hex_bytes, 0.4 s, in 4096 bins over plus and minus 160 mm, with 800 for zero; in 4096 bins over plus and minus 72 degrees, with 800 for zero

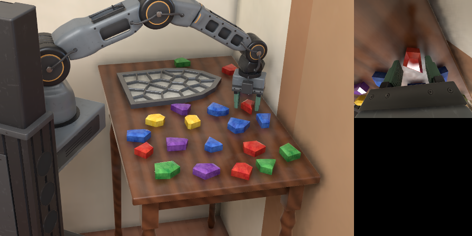R 241 876 1600, 1 100 0, 97 -1 -25, 53. Base. Camera 1680, 1 50 86, 100 -3 0

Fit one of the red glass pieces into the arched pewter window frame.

800800800800800800AB9800800800
